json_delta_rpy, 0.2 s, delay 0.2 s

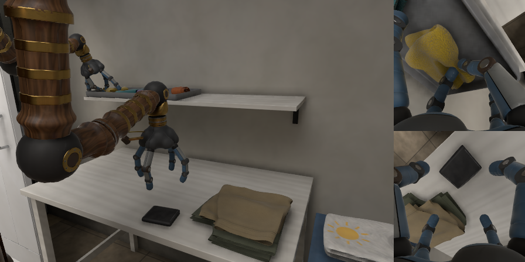R 477 -115 169, 0 0 -100, 99 13 0, 140, tips 0 -80 179, 80 0 179, 0 80 179, -80 0 179. L 875 538 409, 37 -13 -92, -93 -4 -37, 3, tips 0 9 178, 115 0 177, 2 -14 178, -116 0 177. Base. Camera -216 -629 545, 85 45 -25, 46 -89 -3

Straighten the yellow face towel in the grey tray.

{"left": {"position": {"x": -0.4, "y": 0.1, "z": 1.1}, "rotation": {"roll": 0.0, "pitch": 0.5, "yaw": 0.0}, "grip": 0.00}}
